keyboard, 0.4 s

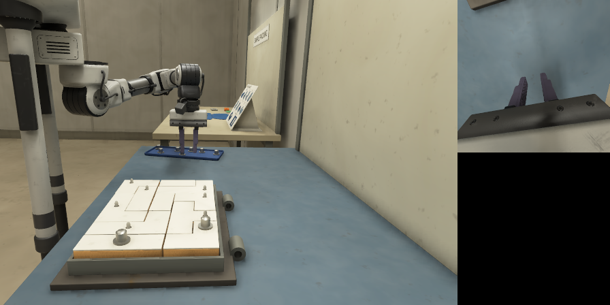R -118 225 906, 0 100 -1, -100 0 -8, 28. Base. Camera 316, 1 25 97, 100 -3 0

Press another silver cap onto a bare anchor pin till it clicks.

> a23 f12 w102
